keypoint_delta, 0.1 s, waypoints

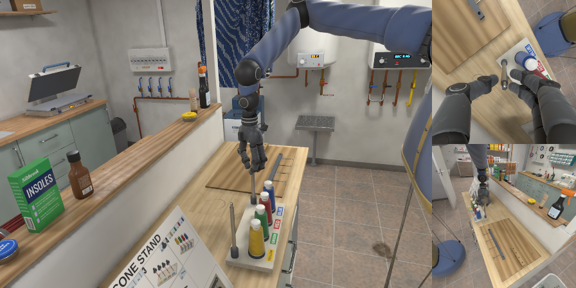R 96 544 1030, 0 100 0, 51 0 -86, 21, tips 0 -23 176, 15 21 178, -15 21 178. Base. Camera 1600, -3 39 92, 100 7 0

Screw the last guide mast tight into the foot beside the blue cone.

R502499497484501481517500517t500500500i500500500m500500500 B500500500
